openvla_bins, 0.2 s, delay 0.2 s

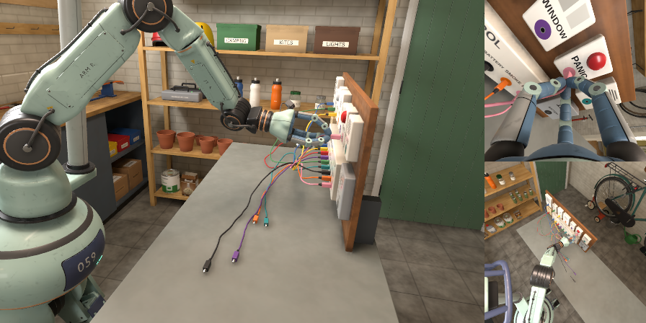R 222 -69 870, 96 26 -15, -11 -16 -98, 1, tips 0 -7 146, 7 6 147, -7 5 146. Base. Camera 477, 3 -93 -36

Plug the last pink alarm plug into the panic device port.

129 128 128 128 128 128 57 128 128 128 128 128 128 128 128 128 128 128 128
